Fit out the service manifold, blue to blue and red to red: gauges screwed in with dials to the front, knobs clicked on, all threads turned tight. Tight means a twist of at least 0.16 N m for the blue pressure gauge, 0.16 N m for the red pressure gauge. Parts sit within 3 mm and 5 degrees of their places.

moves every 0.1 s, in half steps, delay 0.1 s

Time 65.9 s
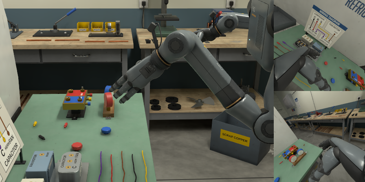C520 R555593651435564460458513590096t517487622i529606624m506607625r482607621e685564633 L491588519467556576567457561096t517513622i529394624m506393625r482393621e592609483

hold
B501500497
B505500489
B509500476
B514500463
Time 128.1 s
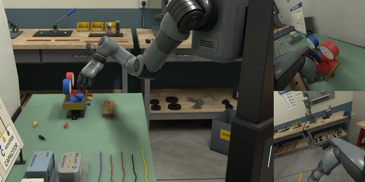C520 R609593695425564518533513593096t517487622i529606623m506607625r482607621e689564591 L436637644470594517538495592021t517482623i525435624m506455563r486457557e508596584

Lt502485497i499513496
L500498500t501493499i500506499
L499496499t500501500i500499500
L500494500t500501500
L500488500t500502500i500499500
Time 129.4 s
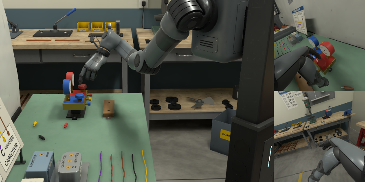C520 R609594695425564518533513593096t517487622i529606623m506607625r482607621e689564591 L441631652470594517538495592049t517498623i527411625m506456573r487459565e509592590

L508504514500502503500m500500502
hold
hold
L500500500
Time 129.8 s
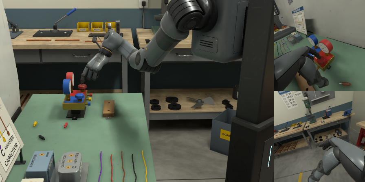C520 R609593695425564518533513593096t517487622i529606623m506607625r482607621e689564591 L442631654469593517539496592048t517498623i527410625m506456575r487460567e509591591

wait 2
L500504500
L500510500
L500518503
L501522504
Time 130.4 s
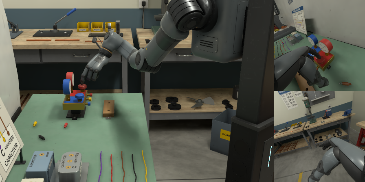C520 R609593695425564518533513593096t517487622i529606623m506607625r482607621e689564591 L442632655468593517539496592048t517498623i527410625m506456575r487460567e509591592

L501530504
L501536504
L500542503i500504501
L497544503i499506501
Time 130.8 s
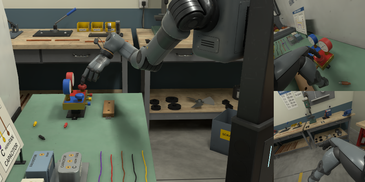C520 R610593694425564518533513593096t517487622i529606623m506607625r482607621e689564591 L442633656466593516539498592051t517498623i528405624m506456575r487460567e510590593

L497544500i499508502
Li499510502
Li499512502
Li499514502
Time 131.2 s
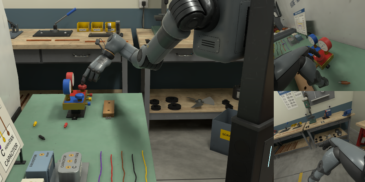C520 R610594694425564518533513593096t517487622i529606623m506607625r482607621e689564591 L443634656464592514539501592052t517497624i528403624m506456575r487460567e510589594

L493540495t500497500i499510501
L492526491t500495500
L491510487t500495500i499508501
L491498487t500495500i499508501
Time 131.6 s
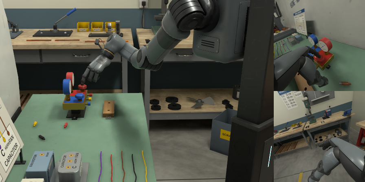C520 R610594695425564518533513593096t517487622i529606623m506607625r482607621e689564591 L442633655466593515539500592045t517494624i528408625m506456575r487460567e510590593

L489490483t500496500i500507500
L480490467t500496500i500505500e487516468
L474496454t500497500i500505500e485518460
L475508458t500497500i500506500
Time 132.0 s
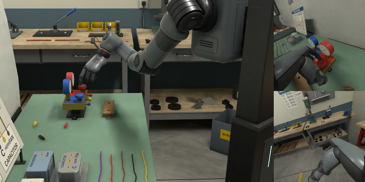C520 R609593695425564517533513593096t517487622i529606623m506607625r482607621e689564591 L439632650468593517539497592038t517490624i527415625m506456575r487460567e508593589

L481516471
L491520487t500498500i500505500
L497520497t500498500i500505500
L501514501t500498500i500505500
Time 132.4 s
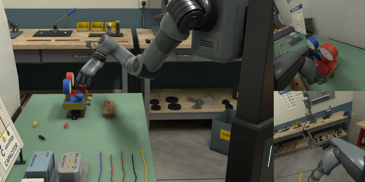C520 R609593695425564518533513593096t517487622i529606623m506607625r482607621e689564591 L436635645469593517539496592032t517487624i526421625m506456575r487460567e507595584

L503508500t500497500i500505500
Lt500496500i500505500
Lt500496500i500505500
Lt500496500i500505500
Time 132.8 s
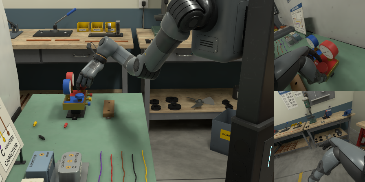C520 R609593695425564518533513593096t517487622i529606623m506607625r482607621e689564591 L436637645469593517539496592026t517484624i526428625m506456575r487460567e508595584

Lt500496500i500505500
L500498500t500501500i500505500
Lt500498500i500502500
L499496499t500492499i499508498m500500498r500500498
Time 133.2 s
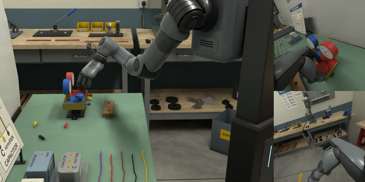C520 R609593695425564518533513593096t517487622i529606623m506607625r482607621e689564591 L436637645469593517539496592023t517483624i525431625m506456575r487460567e508595584

L499494501t501485497i499512496m500500497r500500497
Lt501483497i499514496
Lt502482496i499516495m500500497r500500497
Lm500500497r500500497
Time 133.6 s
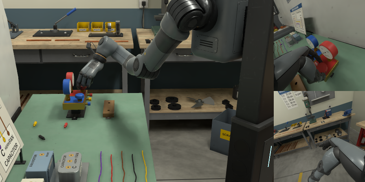C520 R609593695425564518533513593096t517487622i529606623m506607625r482607621e689564591 L436636645469594517539496592020t516480623i525433625m506456572r487460564e507595584

Lt503483497m500500497
Lt502488498i499512497
L501500499t501496499i500504499m500500501r500500501
L501502499t500501500i500499500m500500502
L501498499t500501500i500499500
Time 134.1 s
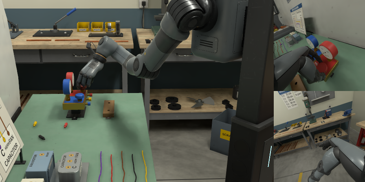C520 R609593695425564518533513593096t517487622i529606623m506607625r482607621e689564591 L436636645469593517539496592020t516481623i525432625m506456569r487460561e507595584

L500490500t500502500i500498500
L500468500t500502500i500498500
L500446500t501505500i501493500m500500501r500500501
L499428499t500510500i501487500m500500502r500500503
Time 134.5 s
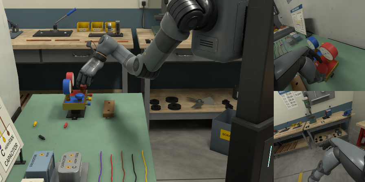C520 R609593695425564518533513593096t517487622i529606623m506607625r482607621e689564591 L436631645469593517539496592024t516483623i526429625m506456571r487460562e507595584

L499416499t501514500i502483500m500500503
L495410494501506501500t501517500i502482500m500500503r500500503
L488410490503514503500t501518500i502482500e477496486
L480416481504522504500t500517498i501483498e471500472
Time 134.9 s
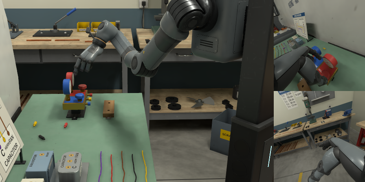C520 R609594695425564518533513593096t517487622i529606623m506607625r482607621e689564591 L436616644469593519540495591046t517496624i527412625m506456573r487460565e505593585

L473424476507528505500i501488498e473504465
L470430473507530505500e475504461
L470436473507532505500
L473442476505530506500
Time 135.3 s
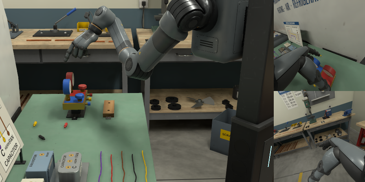C520 R609593695425564518533513593096t517487622i529606623m506607625r482607621e689564591 L430597639471591530560493580071t517513622i529394623m506456574r487460566e498594575

L478450479505526506500
L482460484506520503500
L485470487506514503500
L490484493503508503500
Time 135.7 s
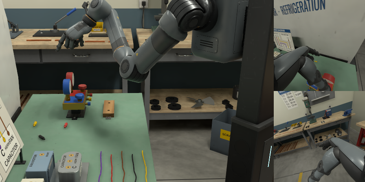C520 R609593695425564518533513593096t517487622i529606623m506607625r482607621e689564591 L426588636475589538572492569072t516513622i529394623m506456574r487460566e495594571

hold
L500500500
hold
hold
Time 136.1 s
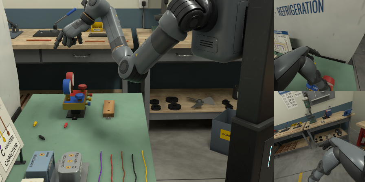C520 R609593695425564518533513593096t517487622i529606623m506607625r482607621e689564591 L424586635475588540575492566072t516513622i529394623m506456574r487460566e494594570

hold
hold
hold
hold
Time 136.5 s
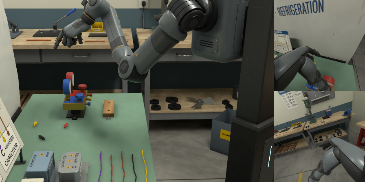C520 R609593695425564518533513593096t517487622i529606623m506607625r482607621e689564591 L424586635475588540575492566072t516513622i529394623m506456574r487460566e495594570

hold
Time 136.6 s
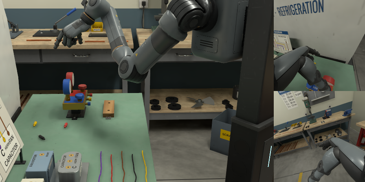C520 R609593695425564518533513593096t517487622i529606623m506607625r482607621e689564591 L424586635475588539575492566072t516513622i529394623m506456574r487460566e495594570

hold
hold
hold
hold
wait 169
done
